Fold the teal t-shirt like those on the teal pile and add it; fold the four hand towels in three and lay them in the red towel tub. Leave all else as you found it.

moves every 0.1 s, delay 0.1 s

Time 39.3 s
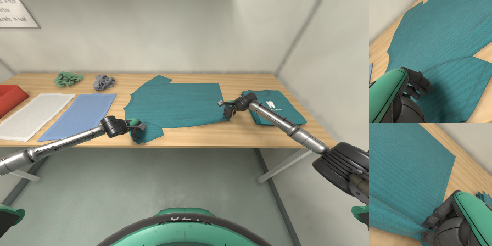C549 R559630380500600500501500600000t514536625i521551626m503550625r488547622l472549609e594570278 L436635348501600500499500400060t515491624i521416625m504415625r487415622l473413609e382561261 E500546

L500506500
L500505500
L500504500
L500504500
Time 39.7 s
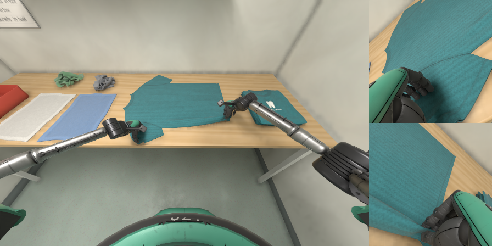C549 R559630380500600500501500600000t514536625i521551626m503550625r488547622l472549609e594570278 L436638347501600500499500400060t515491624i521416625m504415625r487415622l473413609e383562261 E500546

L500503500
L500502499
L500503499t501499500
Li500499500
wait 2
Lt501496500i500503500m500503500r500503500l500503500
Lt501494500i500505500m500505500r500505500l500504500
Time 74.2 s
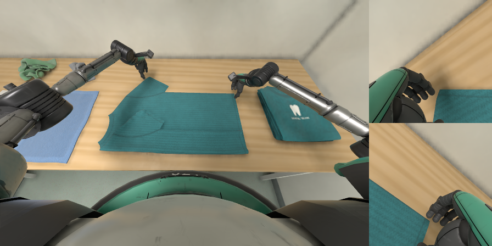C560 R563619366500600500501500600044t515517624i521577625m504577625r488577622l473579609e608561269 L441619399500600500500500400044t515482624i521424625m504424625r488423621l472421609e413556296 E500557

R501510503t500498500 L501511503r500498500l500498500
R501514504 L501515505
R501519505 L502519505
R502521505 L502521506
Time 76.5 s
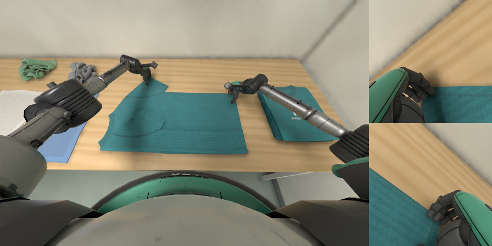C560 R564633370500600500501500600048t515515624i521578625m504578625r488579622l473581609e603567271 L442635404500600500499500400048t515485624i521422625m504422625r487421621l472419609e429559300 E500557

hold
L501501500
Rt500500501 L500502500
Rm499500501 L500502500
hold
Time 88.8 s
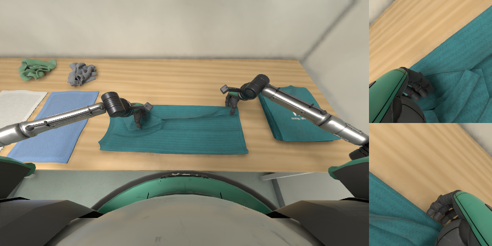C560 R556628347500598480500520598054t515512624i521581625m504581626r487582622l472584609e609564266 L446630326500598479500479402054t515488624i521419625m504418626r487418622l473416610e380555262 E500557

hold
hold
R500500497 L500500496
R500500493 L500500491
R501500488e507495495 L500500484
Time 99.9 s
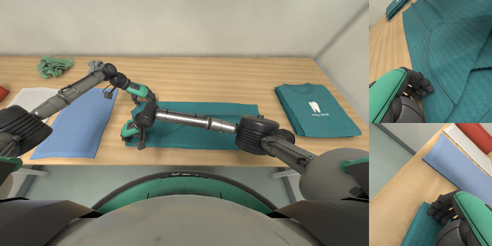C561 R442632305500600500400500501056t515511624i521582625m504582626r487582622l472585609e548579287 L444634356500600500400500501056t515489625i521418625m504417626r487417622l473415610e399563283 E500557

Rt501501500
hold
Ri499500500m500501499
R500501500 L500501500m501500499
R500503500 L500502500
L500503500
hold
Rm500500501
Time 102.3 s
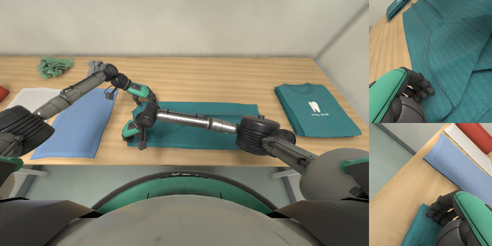C560 R443633305499600500400499501047t514515624i521577625m504577625r487577622l472578609e549579287 L446635356500600500400500501046t515484625i521423625m504423625r487423622l473420610e400564283 E500557

R504503501t501504500i500495500m500495500r500495500l501495500 L502503500t500496500i500505500m500504501r500506500l500503500
R504503501t501504500i500495500m500495500r500495500l501495500 L502503500t500496500i500505500m500504501r500506500l500503500
R504503500t501504500i500495500m500495500r500495500l500495500 L502503500t500495499i500504500m500504500r500506500l500504500
R504503500t501504500i500495500m500495500r500495500l500495500 L502503500t500495500i500505500m500505500r500506500
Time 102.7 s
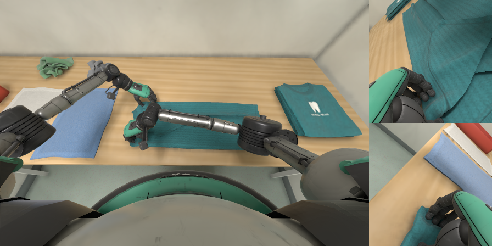C560 R444633305499600500400499501036t514520624i521571625m504570625r487569622l473571609e550579287 L447635356500600500400500501035t515479625i521429625m504429625r487431622l473425610e400564284 E500557

R504503500t501504500i500495500m500495500r500494500l500495500 L502503500t500495500m500505500r500506500l500504500
R505503501t501504500i500494500m500495500r500494500l500495500 L502503500i500504500r500506500l500504500
R505503501t501504500i500494500m500495500r500494500l500495500 L502503500t500495500i500504500m500504500r500506500l500504500
R505503501t501504501i500494500m500495500r500494500l500495500 L503503500t500495500i500504500m500504500r500506500l500505500
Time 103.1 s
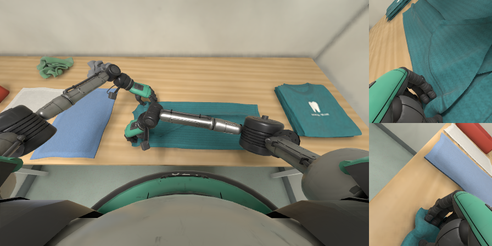C560 R445633305499600500400499501027t514524624i521567626m504566625r487563622l472565609e551579287 L448635356500600500400500501026t515474625i521433625m504433625r487438622l473429610e401564284 E500557

R504503500t501504501i500493500m500495500r500494500l500495500 L503503500t500495500i500504500m500504500r500506500l500505500
R504503500t501504500i500493499m500494499r500494500l500495500 L502503500t500495500i500504501m500504501r500506500l500505500
R505504500t501506500i500492500m500494500r500494500l500495500 L502503499t500495500i500504501m500504501r500506499l500506500
R505504500t501506500i500492499m500494500r500494500l500495500 L503503499t500494499i500505500m500504500r500506499l500506500
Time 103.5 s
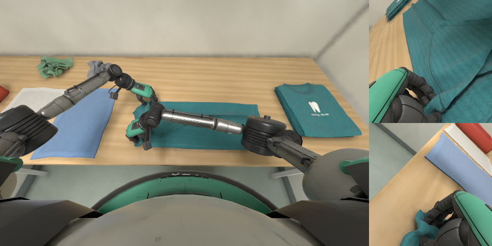C560 R447633305499600500400499501017t514528625i521561626m504560626r487556622l472559609e553579287 L450635356500600500400500501016t515469625i521438625m504438625r487445622l472435610e401564284 E500557

R505504501t501506500i500492499m500494500r500494500l500494500 L503504500t500494500i500506500m500505500r500506500l500506500
R505504501t501507499i499491498m500493499r500495499l500494500 L503504500t500494500i500506500m500505500l500506500
R505504501t501508500i499496499m500493499l501495500 Li500505500m500504500l500506500
Rt501503500m500493499 Lt500492499i500506499m500505500l500506500
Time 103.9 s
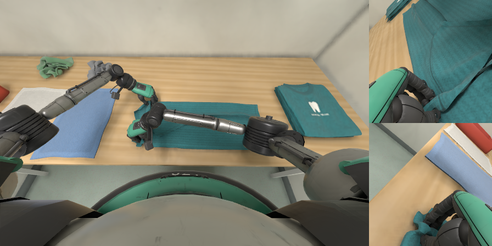C560 R448632305499600500400499501008t514532625i521555627m504555627r487548622l472551609e554579287 L451635356500600500400500501005t515465625i521445626m504445625r487452622l472444610e402564284 E500557

Rt502507498i500494498m500496498 L500504500t500493499m500505500l501506500
Rt502512496i500489497m500494497 Lt500495499i500502499m500505500
Rt502517495i499487496m500494497 Lm500506499l501503499
Lt500491497i500503499m500501499
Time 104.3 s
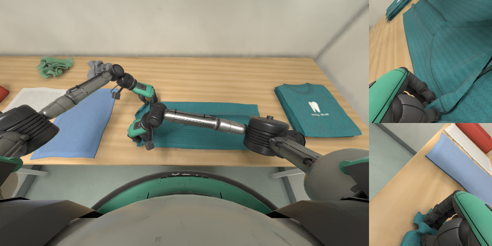C560 R448632305499600500400499501006t514533625i522554627m504553626r487548621l473549609e555579287 L452635356500600500400500501002t515465626i521447626m504448626r487453622l473450610e402564284 E500557

Lt500486496i499505499m500501499
Lt501482494i499507497m500502498
Lt501482494i499508497m500503498
hold
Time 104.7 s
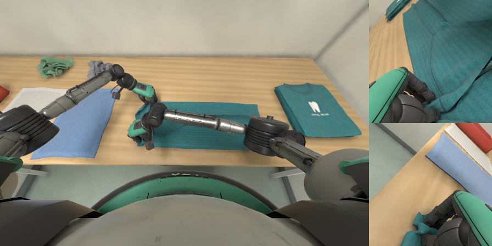C560 R449632305499600500400499501005t514533625i521553626m503553626r487548621l473549609e555579287 L452635356500600500400500501001t515464626i521447626m504448625r487453622l473451609e402564284 E500557

hold
R502502501 L499501500
R503499501 L500498500
R504494501m501494497 L502494500
R504490500 L503489500
R504487500 L504487500
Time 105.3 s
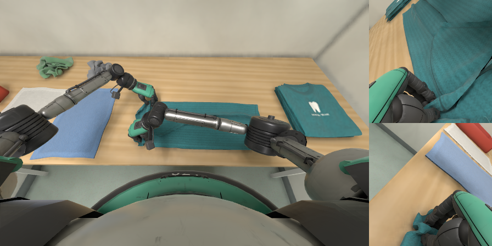C561 R450631305500600500400500501005t514534625i521553626m503553627r487548621l473549609e556579287 L452633355500600500400500501001t515463625i521447626m503448625r487453622l473451609e401564284 E500557

R504487499 L504486499
R504487499 L504487499
R503488500 L503488500e496493502
R502490500 L502490500
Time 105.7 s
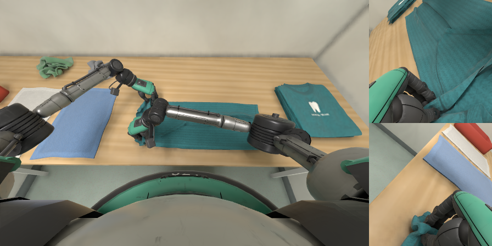C561 R451626305500600500400500501004t514534625i521553626m504553626r487548621l473549609e558578288 L454628355500600500400500501001t515463625i521447626m503448625r487453622l473451609e400563284 E500557

R502493500 L502492500
R501495500
hold
hold
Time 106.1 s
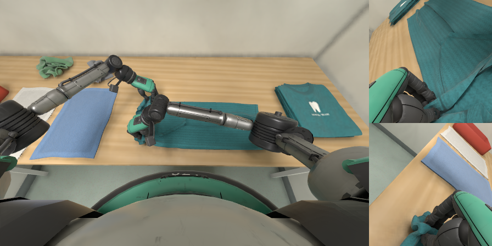C561 R452623305500600500400500501004t514534625i521553626m504553626r487548621l473549609e559577289 L454625355500600500400500501001t515463625i521447626m503448625r487453622l473451609e399561284 E500557

hold
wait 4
R501497500 L501496500
R503492500 L503491500
R506485500 L506484500
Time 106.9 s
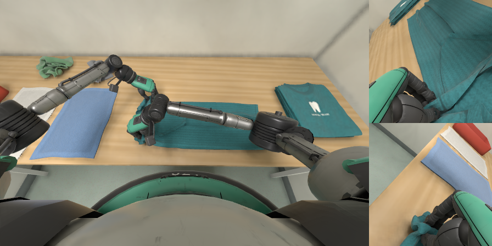C561 R452621305500600500400500501004t514534625i521553626m504553626r487548621l473549609e559576289 L455623355500600500400500501001t515463625i521447626m503448625r487453622l473451609e399560284 E500557

R509479500 L508478499
R511473499e511489507 L511472499
R514469499 L513470499
R516469499 L516469499
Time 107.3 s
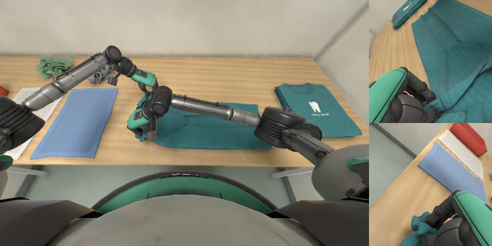C561 R456613305499600500400499501004t514533625i521553626m504553626r487548621l473549609e562574291 L458615355499600500400499501001t515463625i521447626m503448625r487453622l473451609e398558285 E500557

R517470500 L518469500
R518470500 L519470500
R520471499 L520471499
R522473499 L522473499
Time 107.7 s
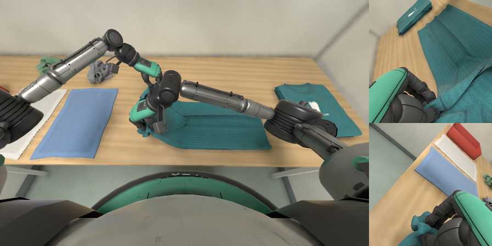C561 R464600304499600501400499501004t514533625i521553626m504553626r487548621l473549609e569570293 L466602355499600500400499501001t515463625i521447626m503448625r487453622l473451609e399555287 E500557

R523474499 L523474499
R522478499 L522477499e507491509
R519482499 L519481499
R514487499 L514487499
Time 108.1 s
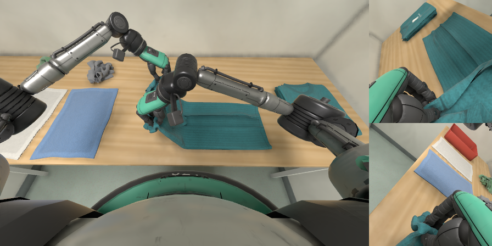C561 R474589304499600500400499501004t513533625i521553626m504553626r487548621l473549609e578565293 L476591355499600500400499501001t515463625i521447626m503448625r487453622l473451609e402551292 E500557

R509492499 L509492500500500499500
R504496500
hold
hold
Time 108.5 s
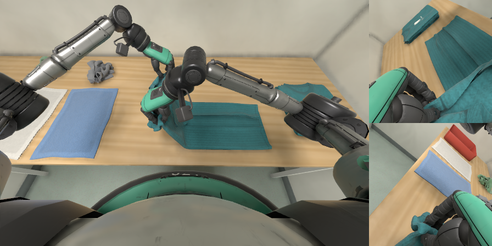C561 R476587304500600500400500501004t513533625i521553626m504553626r487548621l473549609e580564292 L478589355500600500400500501001t515463625i521447626m503448625r487453622l473451609e404550293 E500557

hold
hold
B500497500
B500489500
B500476500
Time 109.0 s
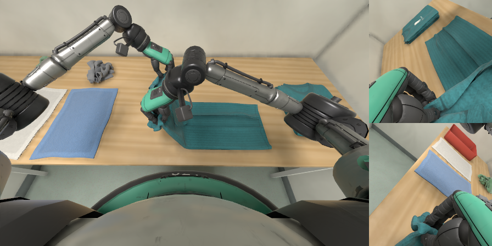C561 R477587304500600500400500501004t513533625i521553626m504553626r487548621l473549609e580564292 L478589355500600500400500500001t515463625i521447626m503448625r487453622l473451609e404550293 E500557

B500464500
B500454501
B499447501
B499444501
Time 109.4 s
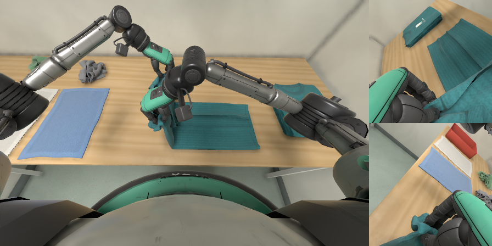C561 R476587304500600500400500501004t513533625i521553626m504553626r487548621l473549609e577564292 L478589355500600500400500500001t515463625i521447626m503448625r487453622l473451609e401550293 E500557

B499445500
B500449500
B500456500
B500465500
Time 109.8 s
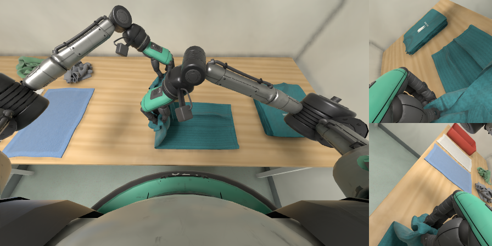C560 R476587304500600500400500501004t513533625i521553626m504553626r487548621l473549609e577564292 L478589355500600500400500500001t515463625i521447626m503448625r487453622l473451609e401550293 E500557

B500477500
B500490500
hold
hold
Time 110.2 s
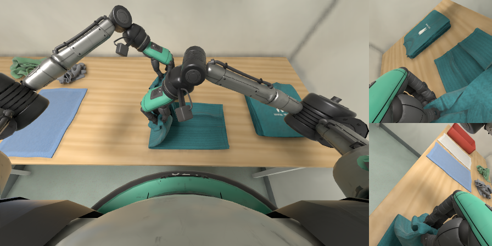C561 R476587304499600500400499501004t514533625i521553626m504553626r487548621l473549609e578564292 L478589355500600500400500501001t515463625i521447626m503448625r487453622l473451609e402550293 E500557

B500499500
hold
hold
hold
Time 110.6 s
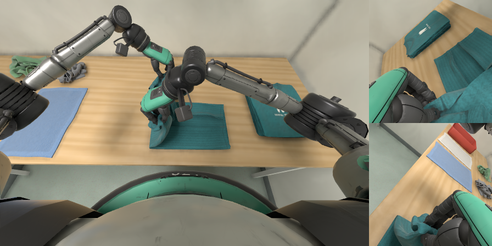C561 R476587304500600500400500501004t514533625i521553626m504553626r487548621l473549609e580564292 L478589355500600500400500500001t515463625i521447626m503448625r487453622l473451609e403550293 E500557

hold
hold
hold
hold
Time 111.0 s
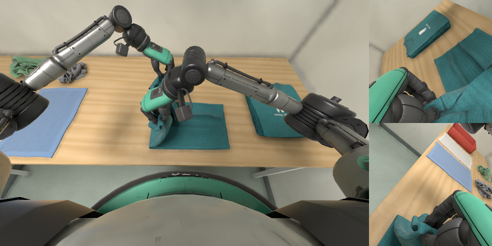C561 R476587304500600500400500501004t514533625i521553626m504553626r487548621l473549609e580564292 L478589355500600500400500500001t515463625i521447626m503448625r487453622l473451609e404550293 E500557

hold
hold
hold
hold
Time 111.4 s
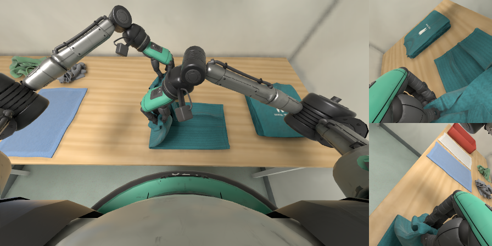C561 R476587304500600500400500501004t514533625i521553626m504553626r487548621l473549609e580564292 L478589355500600500400500500001t515463625i521447626m503448625r487453622l473451609e403550293 E500557

hold
hold
hold
hold
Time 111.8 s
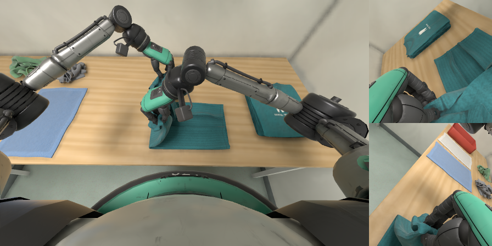C561 R476587304500600500400500501004t514533625i521553626m504553626r487548621l473549609e580564292 L478589355500600500400500500001t515463625i521447626m503448625r487453622l473451609e404550293 E500557

hold
hold
R501500500 L501500500
R504500500 L504500500
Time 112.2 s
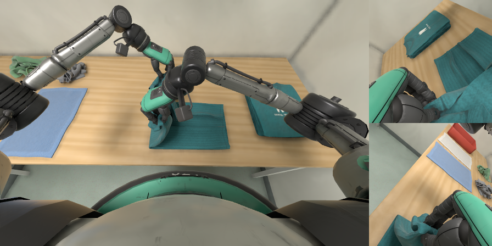C561 R476587304500600500400500501004t514533625i521553626m504553626r487548621l473549609e580564292 L478589355500600500400500500001t515463625i521447626m503448625r487453622l473451609e404550293 E500557

R508501499500500501500 L508501499500500501500
R514503499500500502500 L514503499500500502500
R521506499500500503500 L521506499
R526509499500500503500 L526509499500500502500
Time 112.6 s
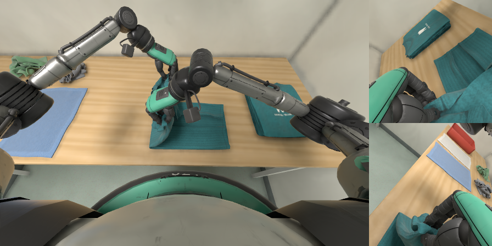C561 R481588304498600500400498501004t514533625i521553626m504553626r487548621l473549609e584564290 L482590355499600500400499501001t515463625i521447626m503448625r487453622l473451609e406551294 E500557

R529512499500500503500 L529512499500500503500
R530515499500500504500 L530514499501501503500
R529516498500500504500 L529515499501501503500
R528518499500500505500 L527517499500500503500
